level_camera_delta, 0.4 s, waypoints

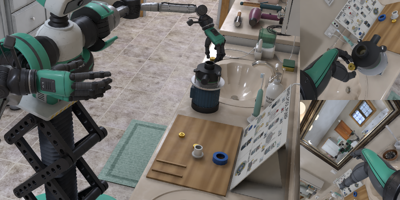R -127 492 964, 74 4 67, 67 -6 -74, 96, tips 15 -12 123, 21 106 124, 4 106 125, -13 107 122, -28 104 102. L 323 850 1827, -1 100 1, -71 -1 70, 33, tips 16 -24 124, 24 -72 125, 6 -73 125, -10 -41 62, -21 -39 56. Base. Camera 1077, 2 51 86, 100 -4 0

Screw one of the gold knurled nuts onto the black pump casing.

R500500499 L500498498499411498499t500501500i500501500m500503500r500500503l500500503 B500500500
